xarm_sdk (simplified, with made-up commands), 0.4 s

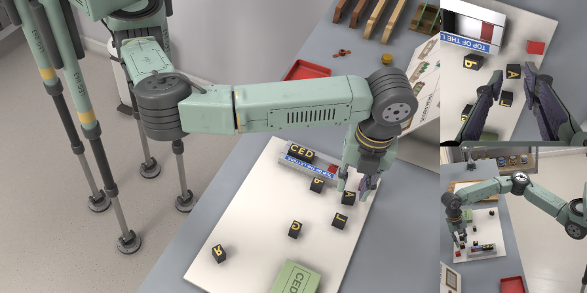R 795 108 63, 0 0 -100, 82 57 0, 32. Base. Camera 996 -419 786, -48 42 -77, 66 75 0
arm.set_servo_cartesian([795.0, 108.0, 62.6, -179.8, 0.1, 125.0])
arm.set_gripper_position(224)
base.move(0.0, 0.0, 0.0)

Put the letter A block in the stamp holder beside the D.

arm.set_servo_cartesian([794.1, 108.3, 56.0, -179.9, 0.1, 125.2])
base.move(0.1, 0.0, 0.0)
